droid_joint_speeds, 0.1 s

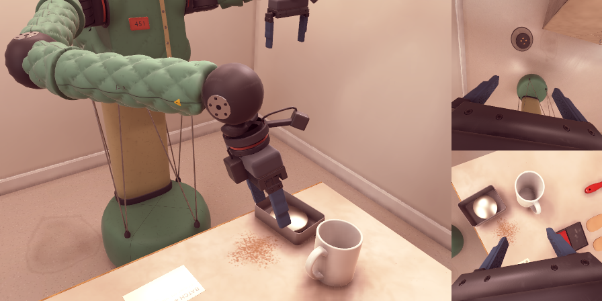R joints 90 25 -82 52 92 -79 -54, 1090 -201 160, 20 23 -95, 97 -18 16, 79. L joints 105 58 -88 126 105 -97 70, 599 230 257, 0 0 -100, 0 -100 0, 110. Torso joints 639. Camera 1500 -553 587, -72 46 -51, 54 84 0

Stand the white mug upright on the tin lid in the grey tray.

[-0.06, -0.18, -0.04, -0.25, 0.01, 0.29, -0.76, 0.28, 0.01, -0.01, 0.01, 0.00, 0.01, -0.01, 0.01, 0.00, -0.006]
